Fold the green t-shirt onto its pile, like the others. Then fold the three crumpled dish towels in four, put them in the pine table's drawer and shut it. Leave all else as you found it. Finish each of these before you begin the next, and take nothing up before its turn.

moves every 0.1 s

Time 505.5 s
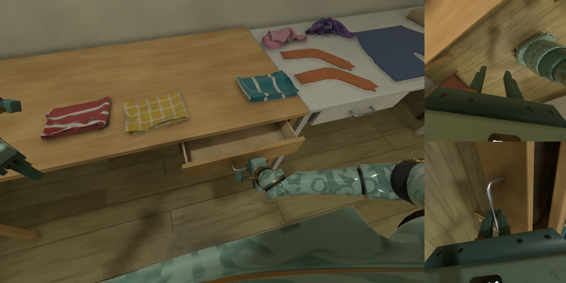C556 R536670330484576563481435574012e603588283 L392604297500600500586500449039e364544229 E485556

R508499467
R507499468
R506499472
R505499475
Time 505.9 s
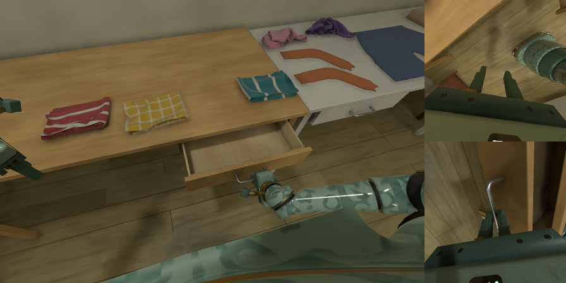C556 R540670318484576563480435574012e608588277 L392604297500600500586500449039e364544230 E485556

R504499480
R503499483
R502499487
R501499489
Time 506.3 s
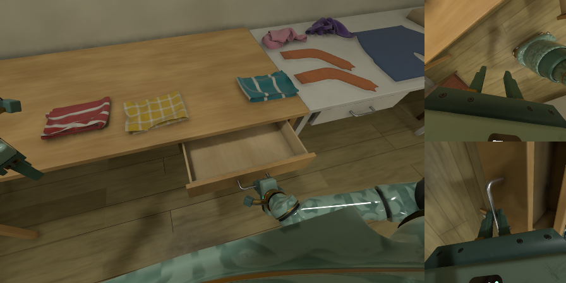C556 R541670312484576563480435574012e610588273 L392604297500600500586500449039e364544230 E485556

R500499492
hold
hold
hold
R500499492
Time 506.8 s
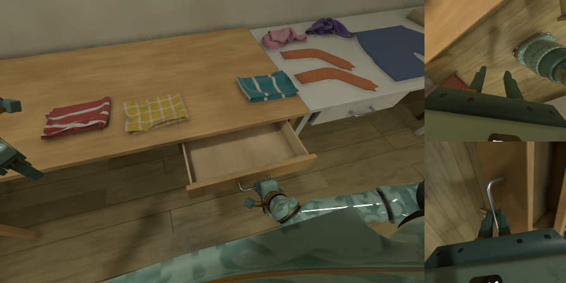C556 R541670311484576563480435574012e610588273 L392604297500600500586500449039e364544229 E485556

R501499488
R501499489
hold
hold
hold
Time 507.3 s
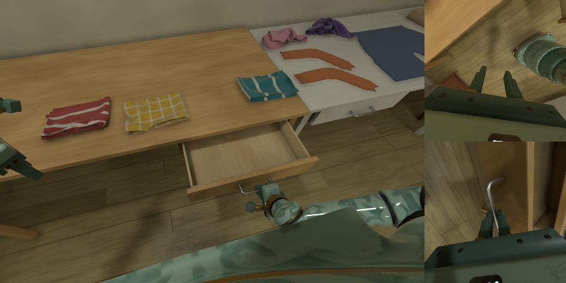C556 R542670309484576563480435574012e611588271 L392604297500600500586500449039e364544230 E485556

R500499492
R501499487e502499499
R501499489
hold
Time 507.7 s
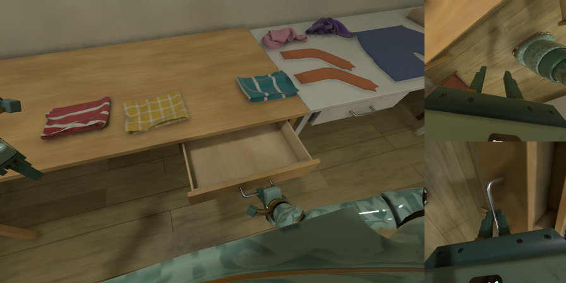C556 R543670306484576563480435574012e612587271 L392604297500600500586500449039e364544230 E485556

hold
hold
R500499492
R501499488
R501499489
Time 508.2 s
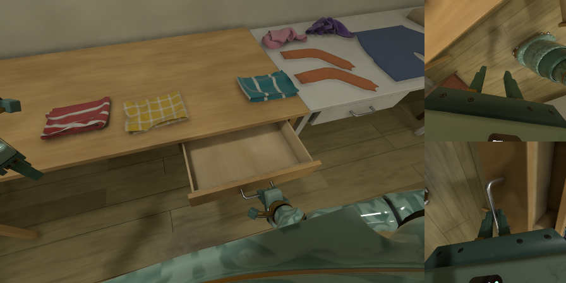C556 R544670303484576563480435574012e612587270 L392604297500600500586500449039e364544229 E485556

hold
hold
hold
R500499492
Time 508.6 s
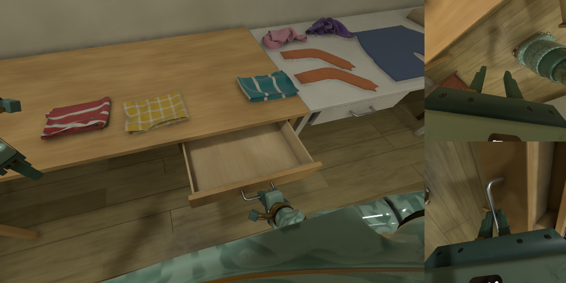C556 R544670303484576563480435574012e612587270 L392604297500600500586500449039e364544229 E485556

R501499487
R501499488
hold
hold
hold
